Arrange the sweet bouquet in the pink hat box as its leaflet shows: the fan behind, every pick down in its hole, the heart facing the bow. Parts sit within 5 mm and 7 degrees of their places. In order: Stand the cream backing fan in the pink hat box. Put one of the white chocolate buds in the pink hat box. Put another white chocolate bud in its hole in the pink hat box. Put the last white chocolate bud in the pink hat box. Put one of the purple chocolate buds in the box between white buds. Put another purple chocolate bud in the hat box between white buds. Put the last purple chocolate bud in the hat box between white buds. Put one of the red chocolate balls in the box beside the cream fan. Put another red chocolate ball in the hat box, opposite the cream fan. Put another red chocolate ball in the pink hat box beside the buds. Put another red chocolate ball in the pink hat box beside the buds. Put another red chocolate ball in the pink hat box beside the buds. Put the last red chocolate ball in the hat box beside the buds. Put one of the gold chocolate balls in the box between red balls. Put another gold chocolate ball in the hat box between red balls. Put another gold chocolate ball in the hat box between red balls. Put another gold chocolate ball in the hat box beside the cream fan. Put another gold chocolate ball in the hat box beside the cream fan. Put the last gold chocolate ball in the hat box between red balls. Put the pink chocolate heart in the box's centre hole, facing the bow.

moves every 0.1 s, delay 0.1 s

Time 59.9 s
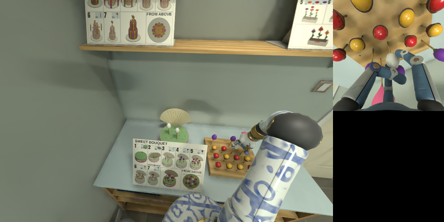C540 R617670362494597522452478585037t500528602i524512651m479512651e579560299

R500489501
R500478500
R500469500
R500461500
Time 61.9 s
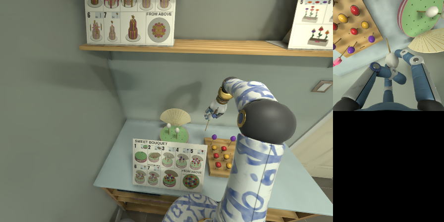C540 R564626387495598521452479585037t500528602i523512651m478511651e551548296

R450500523
R450501524
R451503524
R451508523
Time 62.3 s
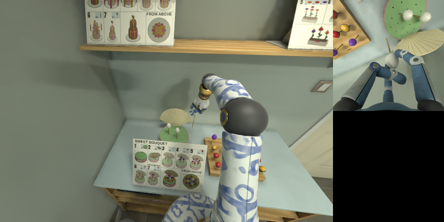C540 R543627397495598521452479585037t500528602i523512651m478511651e544552304

R453513522
R459520519
R468526515
R479530509
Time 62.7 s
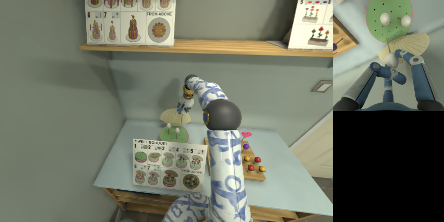C540 R526635404495598520452480585037t500528602i523512651m478511651e537560312

R489530505
R497525502
R499519500500500500500
R500510500
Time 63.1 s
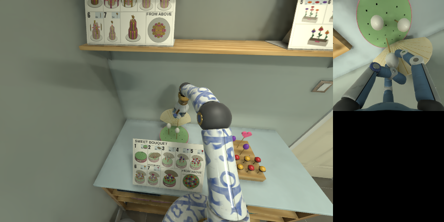C540 R523645406495598521452479585037t500528602i523512651m478511651e535563315

hold
hold
hold
R500500499
R500502499
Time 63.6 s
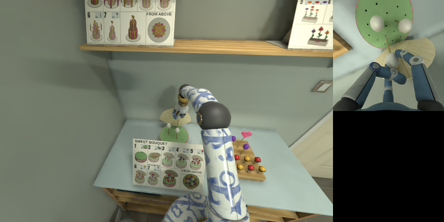C540 R523646406495598521452479585037t500528602i523512651m478511651e536563315

R500504499
R500506499
R500506499
R500505499
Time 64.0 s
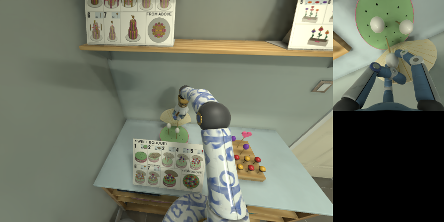C540 R523649406495598521452479585037t500528602i523512651m478511651e535564315

R500505499
R500506500
R500506500
R500506500
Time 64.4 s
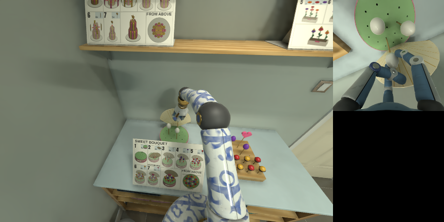C540 R523651406495598521452479585037t500528602i523512651m478511651e535564316

R500505500
R500505500
R500505500
R500506500
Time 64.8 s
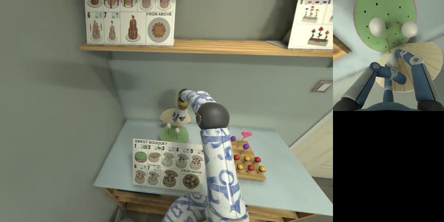C540 R523654406495598521452479585037t500528602i523512651m478511651e535565317

R500506500500500499500
R500506500
R499505500
R499505500
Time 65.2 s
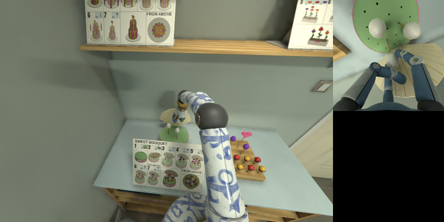C540 R523656406496598521452480585037t500528602i523512651m478511651e535566317

R500506500
R500506500
R500506500
R500505500
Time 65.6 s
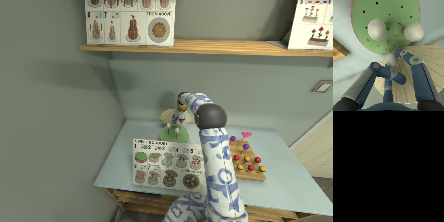C540 R523659406496598521452480585037t500528602i523512651m478511651e535567318

R500505500
R501505500e496502502
R500505500
hold
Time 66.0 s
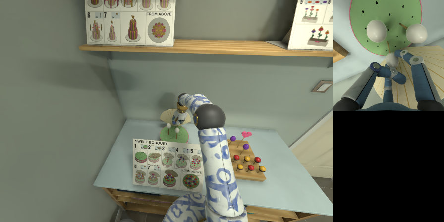C540 R523661406496598521452480585037t500528602i523512651m478511651e534568319

hold
hold
hold
Ri506503500m494503500
Rm495503500
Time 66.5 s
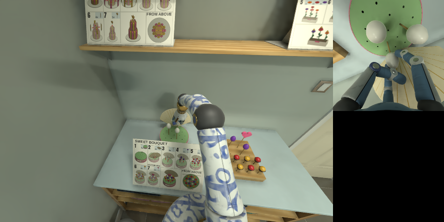C540 R523661406496598521452480585038t500528602i524512651m477512651e534568319

Ri506503500
Ri504503499m496503499
Ri503503499m496503499
Ri503503499
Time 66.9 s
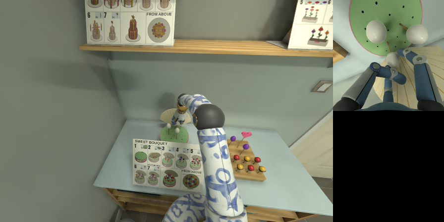C540 R523661406496598521452480585046t500528602i529515650m473515650e534568319

Ri502502499m496503499
Ri501501498
Rm498502498
Ri499500498m500501498
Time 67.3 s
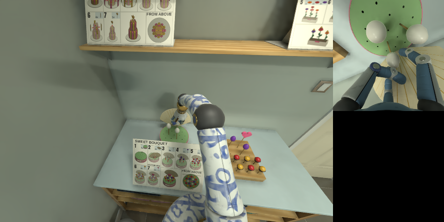C540 R523661406496598521452480585051t500528602i531517648m469518648e534568319

Ri498500498
Rm502499498
R500498499
R500492499
R501484499
R505478498499501500500
